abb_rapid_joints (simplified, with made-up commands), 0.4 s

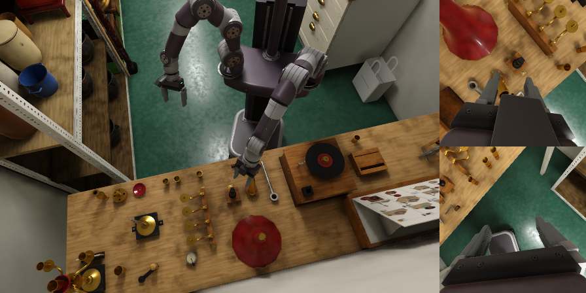R joints 62 0 28 121 51 32 84, 287 -423 232, 43 5 -90, -15 -98 -13, 94. L joints -22 41 17 72 0 24 -4, 599 -28 184, 39 -15 -91, -44 -90 -4, 54. Torso joints 722. Base. Camera 919 -3 1289, -38 -13 -92, -22 97 -5
T_ROB_R: MoveAbsJ [62.0,0.2,27.9,120.7,50.7,31.5,84.5], v10, fine, tool0;
T_ROB_R: g_MoveTo 94.0;
T_ROB_L: MoveAbsJ [-21.9,41.2,17.2,72.5,-0.5,24.2,-4.2], v10, fine, tool0;
T_ROB_L: g_MoveTo 53.7;
Set_torso [721.7];
Set_base [0.0,0.0,0.0];

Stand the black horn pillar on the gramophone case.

T_ROB_R: MoveAbsJ [62.0,0.1,27.9,120.7,50.7,31.6,84.4], v10, fine, tool0;
T_ROB_L: MoveAbsJ [-24.5,46.6,16.3,67.1,-6.8,23.2,9.3], v100, fine, tool0;
T_ROB_L: g_MoveTo 56.0;
Set_base [0.0,-0.1,0.0];
